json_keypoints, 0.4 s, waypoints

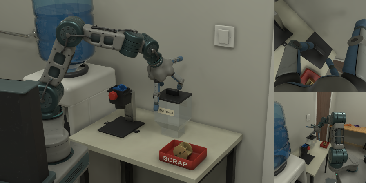R 507 -310 1011, 59 -16 -79, -26 -96 0, 64, tips 0 -41 157, 124 0 139, 0 42 157, -124 0 138. Camera -1155 -788 1659, 87 33 -36, 34 -94 -4
{"arm": {"points": [435.4, -290.3, 1105.4, 517.7, -269.4, 1010.8, 495.7, -350.2, 1010.9], "thumb": [0.0, -41.2, 157.2], "index": [123.5, 0.0, 138.6], "middle": [0.0, 41.5, 157.1], "ring": [-123.7, 0.0, 138.5]}}

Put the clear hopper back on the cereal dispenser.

{"arm": {"points": [452.0, -294.8, 1072.0, 534.4, -273.8, 977.5, 512.8, -354.8, 977.9], "thumb": [0.0, -41.3, 157.2], "index": [123.7, 0.0, 138.8], "middle": [0.0, 41.1, 157.0], "ring": [-123.7, 0.0, 138.2]}}
